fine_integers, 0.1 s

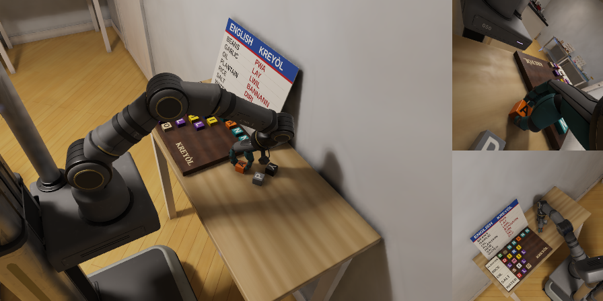R 468 -43 26, 0 0 -100, -53 85 0, 27, tips 13 19 104, 18 58 105, 3 59 105. Base. Camera 102 -632 755, 34 64 -69, 88 -47 0
46838,-4279,2592,-8740,30170,62,2673,1296,1950,10432,1801,5848,10518,343,5917,10498,0,0,0

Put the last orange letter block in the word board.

46841,-4248,4222,-8742,30168,63,1098,1368,2966,10175,1697,5218,10324,344,5559,10404,-4,-6,-5
